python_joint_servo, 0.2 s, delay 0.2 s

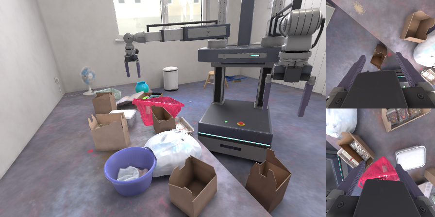R joints 52 121 89 0 -90 -52, 428 -650 472, 0 0 -100, 0 -100 0, 80. L joints 0 155 187 0 -90 0, 793 170 473, 0 0 -100, 0 -100 0, 80. Torso joints 382. Camera 1365 75 706, -81 -44 -39, -45 89 -7
right.servo_j([0.903, 0.121, 0.089, -0.001, -1.570, -0.903])
right.gripper.move(0.080)
left.servo_j([0.000, 0.155, 0.187, 0.000, -1.571, 0.000])
left.gripper.move(0.080)
torso.move(0.382)

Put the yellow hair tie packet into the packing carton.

right.servo_j([0.898, 0.127, 0.096, 0.001, -1.563, -0.845])
